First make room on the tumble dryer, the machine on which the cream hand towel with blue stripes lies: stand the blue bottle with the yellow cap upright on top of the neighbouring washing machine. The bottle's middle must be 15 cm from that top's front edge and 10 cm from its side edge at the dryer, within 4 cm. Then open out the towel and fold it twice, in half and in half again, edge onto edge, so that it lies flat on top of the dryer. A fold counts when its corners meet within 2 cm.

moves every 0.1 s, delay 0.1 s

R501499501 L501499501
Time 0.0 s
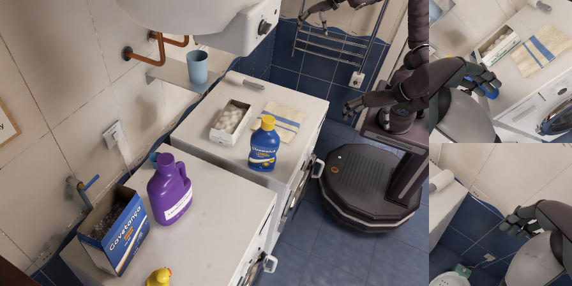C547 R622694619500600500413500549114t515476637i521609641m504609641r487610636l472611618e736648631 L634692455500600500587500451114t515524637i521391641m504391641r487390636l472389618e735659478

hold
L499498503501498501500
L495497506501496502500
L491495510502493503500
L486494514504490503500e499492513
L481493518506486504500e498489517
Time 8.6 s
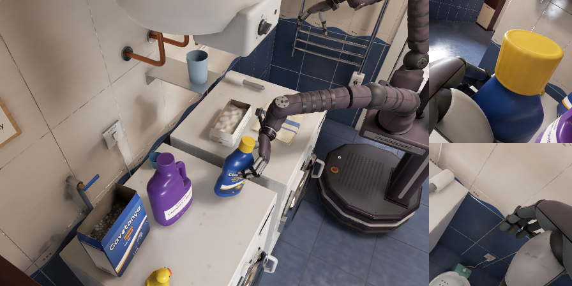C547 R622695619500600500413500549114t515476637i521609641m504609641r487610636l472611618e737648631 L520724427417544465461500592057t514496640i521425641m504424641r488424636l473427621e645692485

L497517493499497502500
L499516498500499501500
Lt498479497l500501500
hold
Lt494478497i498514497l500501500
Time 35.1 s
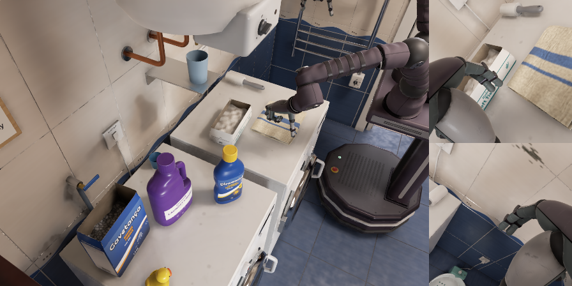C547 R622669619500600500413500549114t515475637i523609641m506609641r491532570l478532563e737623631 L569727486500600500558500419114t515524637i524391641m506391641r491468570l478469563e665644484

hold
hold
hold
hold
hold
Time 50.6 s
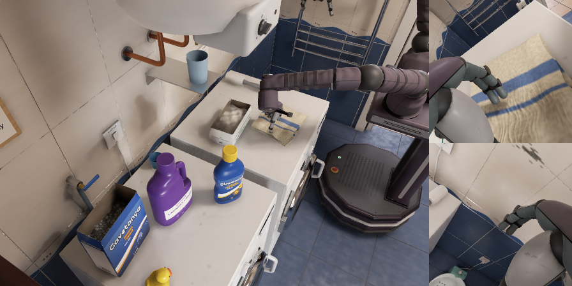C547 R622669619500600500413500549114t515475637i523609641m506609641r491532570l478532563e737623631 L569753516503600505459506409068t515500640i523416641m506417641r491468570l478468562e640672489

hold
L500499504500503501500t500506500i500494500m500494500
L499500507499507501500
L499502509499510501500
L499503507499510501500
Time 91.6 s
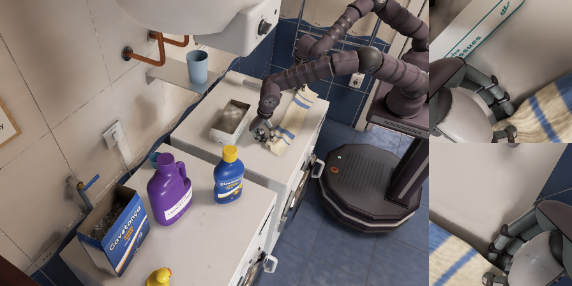C547 R611757583543587475425550543002t515521639i523539639m505539639r491536558l477535552e687659622 L560757494543587475576450457029t515482639i525437641m506438640r491467565l478467559e640661502

Lt500508500i499489499m500488500r500501505l500501504
Li499492500m500491501
Lm500493501
Li500495501m500493501
hold
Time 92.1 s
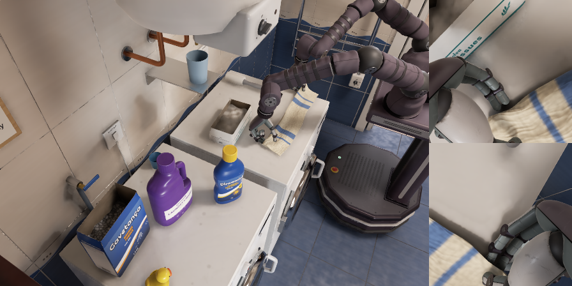C547 R611757583543587475425550543002t515521639i523539639m505539639r491536558l477535552e687659622 L560756494543587476576451457046t515490639i523428640m506429640r491468570l478468562e640661502

L500499502501500501500i501495501m500494501
L497495504502500504500m500494502
L496487505505501508500
L497476504507501512500e519480486
L503465505509503515500i500501500m500501500
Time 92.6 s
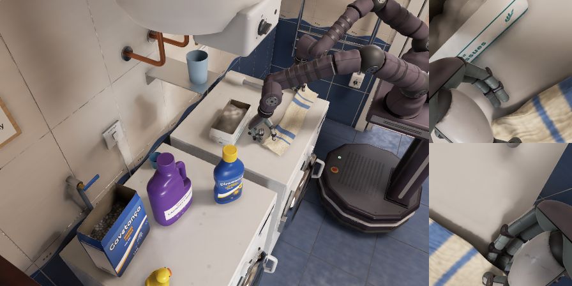C547 R611757583544587475425550543002t515521639i523539639m505539639r491536558l477535552e687659622 L559754495538590478578456455052t515490639i524423641m506422641r491468570l478468562e641660501

L511460509510507516500i500503500m500504499
L518463517509512513500
L524469525507517509500
L527476530505521506500m500501500
L529480531504523504500
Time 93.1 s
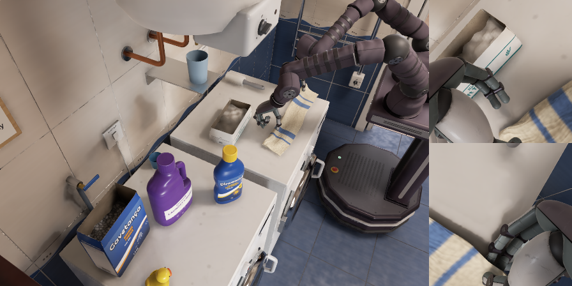C547 R611757583544587475425550543002t515521639i523539639m505539639r491536558l477535552e687659622 L564740502517598486575478437049t515490639i524426641m506426641r491468570l478468562e657644495

L528482529503521502500
L525485526502518501500
L518489519502513501500
L511494511501508501500
hold
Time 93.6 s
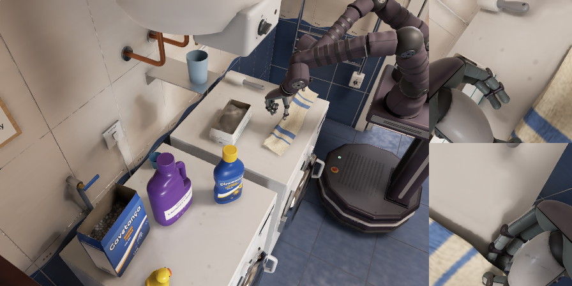C547 R611757583543587475425550543002t515521639i523539639m505539639r491536558l477535552e687659622 L572735512510598485558482421048t515490639i524426641m506426641r491468570l478468562e663639494

L502498501
hold
hold
hold
L507505496505501502500
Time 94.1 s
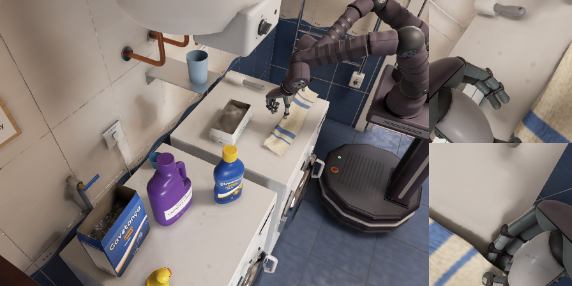C547 R611757583543587475425550543002t515521639i523539639m505539639r491536558l477535552e687659622 L572734512510598486557483420048t515490639i524426641m506426641r491468570l478468562e664639494

L512512492510502505500
L517519487515503509500
L520522484517503511500
L521524483519503512500
L521525483519503512500
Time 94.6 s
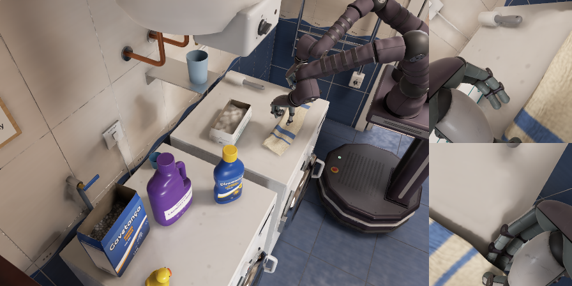C547 R611757583543587475425550543002t515521639i523539639m505539639r491536558l477535552e687659622 L577741509500600502555502416048t515490639i524426641m506426641r491468570l478468562e667640489

L520525484519503512500
L519524485518503512500
L515523489515502509500
L511521493510502507500
L507518498
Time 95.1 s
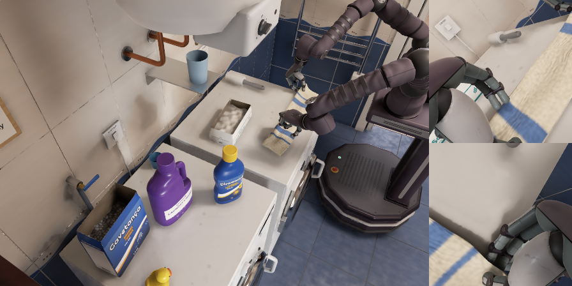C547 R611757583543587475425550543002t515521639i523539639m505539639r491536558l477535552e687659622 L584751504485595527549531418048t515490639i524426641m506426641r491468570l478468562e670647474

L505515502
L505509506501500500500
L507504509
L508501511
L508501512
